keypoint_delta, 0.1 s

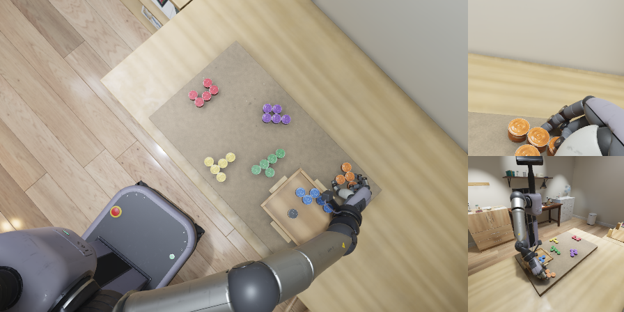R 294 958 63, -17 80 57, 96 0 29, 30, tips 13 9 104, 13 67 105, 5 36 61, -9 34 54. Base. Camera 998, 1 99 13, 100 -1 0

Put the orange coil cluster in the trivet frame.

R500498500515500504486500496t501512499i501489499m500500497r500500499 B500500500
